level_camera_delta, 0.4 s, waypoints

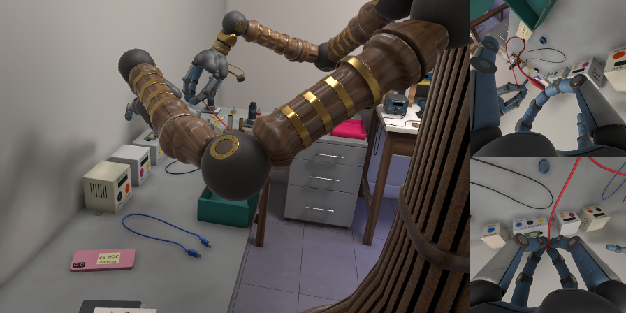R -121 415 1364, -46 87 -16, -74 -48 -47, 7, tips 0 -12 177, 12 5 178, -4 14 178, -14 -6 178. L -167 415 1124, 14 70 70, -14 71 -69, 0, tips 0 7 162, 123 0 174, 0 -8 162, -122 0 174. Base. Camera 1465, 2 42 91, 100 -5 0

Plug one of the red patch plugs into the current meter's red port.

R457512430489498506493t500521486i468495476m504468477r534506476 L469518467508500499500t500485487i499500500m501523479r501500501 B500500500
